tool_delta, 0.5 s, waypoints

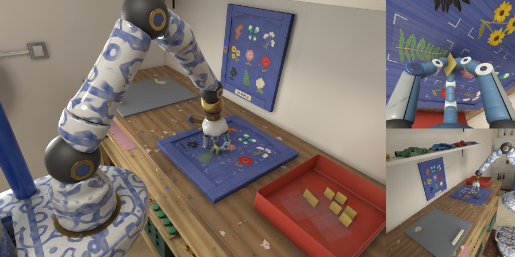R 108 557 757, 16 98 14, 79 -21 57, 9, tips 0 -13 146, 10 6 146, -10 6 146. Base. Camera 593, 2 53 85, 100 -3 0

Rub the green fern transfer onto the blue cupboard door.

R501504477500500500505t500499500i503501501m497501501 B500500500
